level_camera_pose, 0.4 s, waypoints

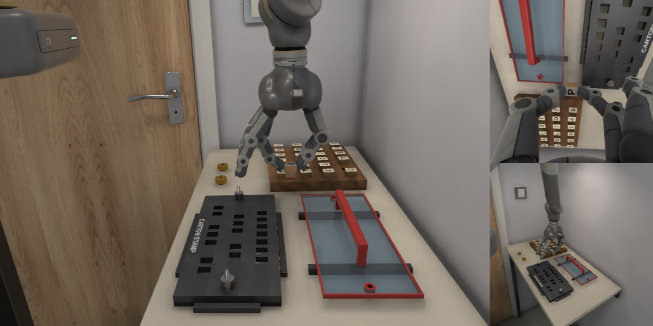R 78 251 656, 1 100 0, -100 1 4, 18, tips 0 -22 175, 30 94 177, 0 20 177, -30 95 176. Camera 354, -1 36 93, 100 4 0
R519563414501600500400501504018t500500500i500500500m500500500r500500500

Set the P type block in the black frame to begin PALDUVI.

R505568402500600500400500502003t500514495i500501500m500478491
